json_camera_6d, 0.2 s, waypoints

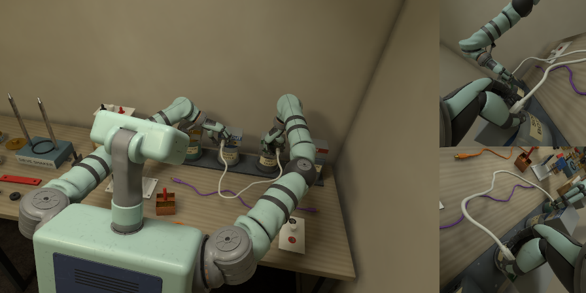R 224 18 1128, 40 69 60, -91 27 30, 25, tips 12 21 104, 20 58 105, 5 58 105. L 8 -14 1145, 30 75 59, -94 12 32, 25, tips 12 -21 104, 20 -58 105, 6 -58 105. Base. Camera 850, 7 -78 -62
{"right": {"position": [0.224, 0.018, 1.128], "rotation": [-0.042, 0.669, -0.742, -0.914, 0.274, 0.299], "gripper": 0.025, "thumb": [0.012, 0.021, 0.104], "index": [0.020, 0.058, 0.105], "middle": [0.005, 0.058, 0.105]}, "left": {"position": [0.008, -0.014, 1.145], "rotation": [-0.164, 0.651, -0.741, -0.940, 0.124, 0.317], "gripper": 0.025, "thumb": [0.012, -0.021, 0.104], "index": [0.020, -0.058, 0.105], "middle": [0.006, -0.058, 0.105]}, "base": [0.000, 0.000, 0.000]}

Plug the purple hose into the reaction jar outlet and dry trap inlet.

{"right": {"position": [0.224, 0.018, 1.128], "rotation": [-0.042, 0.669, -0.742, -0.914, 0.274, 0.299], "gripper": 0.024, "thumb": [0.013, 0.021, 0.105], "index": [0.020, 0.058, 0.105], "middle": [0.006, 0.058, 0.105]}, "left": {"position": [0.008, -0.014, 1.145], "rotation": [-0.163, 0.651, -0.741, -0.941, 0.124, 0.316], "gripper": 0.023, "thumb": [0.012, -0.021, 0.104], "index": [0.020, -0.057, 0.105], "middle": [0.006, -0.058, 0.105]}, "base": [0.000, 0.000, 0.000]}
